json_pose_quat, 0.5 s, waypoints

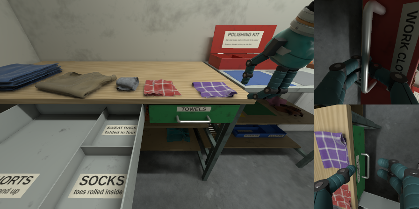R 499 -273 919, 37 2 -93, -93 -5 -37, 40, tips 0 -29 145, 12 28 146, -12 28 147. L 184 318 719, 79 0 -61, 61 0 79, 0, tips 0 2 143, 12 0 145, -12 -1 144. Base. Head 0 33. Camera 199 0 1055, 84 0 -55, 0 -100 0
{"right": {"position": [0.499, -0.273, 0.919], "rotation": [0.136, -0.712, 0.676, -0.129], "gripper": 0.040, "thumb": [0.000, -0.029, 0.145], "index": [0.012, 0.028, 0.146], "middle": [-0.012, 0.028, 0.147]}, "left": {"position": [0.184, 0.318, 0.719], "rotation": [0.312, 0.637, 0.633, 0.310], "gripper": 0.000, "thumb": [0.000, 0.002, 0.143], "index": [0.012, 0.000, 0.145], "middle": [-0.012, -0.001, 0.144]}, "base": [0.000, 0.000, 0.000], "head": [0.000, 0.576]}

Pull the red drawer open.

{"right": {"position": [0.498, -0.273, 0.920], "thumb": [0.000, -0.029, 0.146], "middle": [-0.012, 0.028, 0.146]}, "left": {"position": [0.160, 0.316, 0.719], "rotation": [0.310, 0.638, 0.635, 0.306], "thumb": [0.000, -0.023, 0.125], "index": [0.012, 0.019, 0.133], "middle": [-0.012, 0.016, 0.134]}}
